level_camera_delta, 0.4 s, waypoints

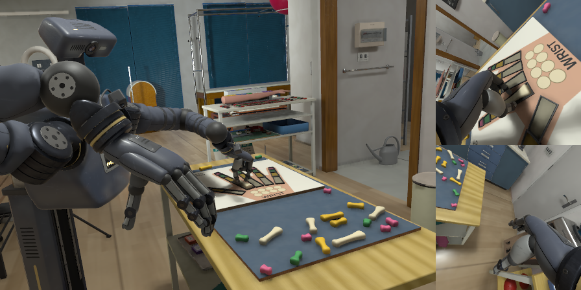R -88 213 459, 0 100 0, 99 0 -12, 96, tips 15 -12 123, 21 106 124, 4 106 125, -13 107 122, -28 104 102. L 57 417 1215, -9 98 16, -86 0 -51, 10, tips 15 -28 124, 16 -62 126, 7 -45 63, -10 -43 56, -22 -42 51. Base. Camera 463, -2 23 97, 100 8 0

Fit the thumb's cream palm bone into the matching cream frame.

R500500500 L505477490499502499509t500506500i500492499m500502510r500502506l501503506 B500500500
